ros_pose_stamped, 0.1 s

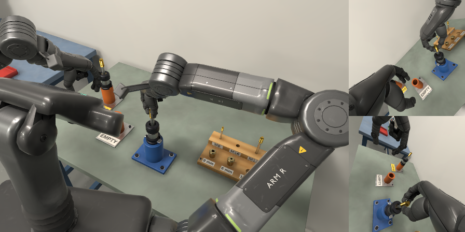R 428 -78 217, 3 -1 -100, 87 50 2, 6, tips 14 36 124, 23 57 125, 6 57 125, -10 43 56, -22 42 51. L 440 115 261, 0 0 -100, -82 57 0, 46, tips 15 -16 124, 24 -77 126, 6 -77 125, -10 -40 66, -22 -39 60. Camera -98 -203 710, 72 8 -69, 13 -99 2
right_pose: {position: {x: 0.4284, y: -0.0776, z: 0.2175}, orientation: {x: 0.500, y: 0.866, z: 0.001, w: 0.015}}
right_gripper: {position: 0.0063}
right_thumb: {thumb_x: 0.0139, thumb_y: 0.0358, thumb_z: 0.1237}
right_index: {index_x: 0.0234, index_y: 0.0567, index_z: 0.1249}
right_middle: {middle_x: 0.0058, middle_y: 0.0574, middle_z: 0.1254}
right_ring: {ring_x: -0.0100, ring_y: 0.0431, ring_z: 0.0557}
right_little: {little_x: -0.0218, little_y: 0.0422, little_z: 0.0507}
left_pose: {position: {x: 0.4405, y: 0.1150, z: 0.2608}, orientation: {x: 0.462, y: -0.887, z: 0.002, w: 0.000}}
left_gripper: {position: 0.0464}
left_thumb: {thumb_x: 0.0153, thumb_y: -0.0159, thumb_z: 0.1244}
left_index: {index_x: 0.0238, index_y: -0.0773, index_z: 0.1256}
left_middle: {middle_x: 0.0061, middle_y: -0.0773, middle_z: 0.1252}
left_ring: {ring_x: -0.0100, ring_y: -0.0400, ring_z: 0.0661}
left_little: {little_x: -0.0215, little_y: -0.0392, little_z: 0.0598}

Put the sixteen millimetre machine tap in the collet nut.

right_pose: {position: {x: 0.4284, y: -0.0775, z: 0.2133}, orientation: {x: 0.501, y: 0.866, z: 0.001, w: 0.015}}
right_gripper: {position: 0.0000}
right_thumb: {thumb_x: 0.0148, thumb_y: 0.0488, thumb_z: 0.1197}
right_index: {index_x: 0.0224, index_y: 0.0517, index_z: 0.1229}
right_middle: {middle_x: 0.0053, middle_y: 0.0485, middle_z: 0.1214}
right_ring: {ring_x: -0.0101, ring_y: 0.0434, ring_z: 0.0556}
right_little: {little_x: -0.0214, little_y: 0.0422, little_z: 0.0506}
left_pose: {position: {x: 0.4405, y: 0.1151, z: 0.2609}, orientation: {x: 0.462, y: -0.887, z: 0.002, w: 0.000}}
left_thumb: {thumb_x: 0.0146, thumb_y: -0.0159, thumb_z: 0.1244}
left_index: {index_x: 0.0237, index_y: -0.0773, index_z: 0.1256}
left_middle: {middle_x: 0.0062, middle_y: -0.0773, middle_z: 0.1252}
left_ring: {ring_x: -0.0101, ring_y: -0.0400, ring_z: 0.0662}
left_little: {little_x: -0.0209, little_y: -0.0392, little_z: 0.0589}
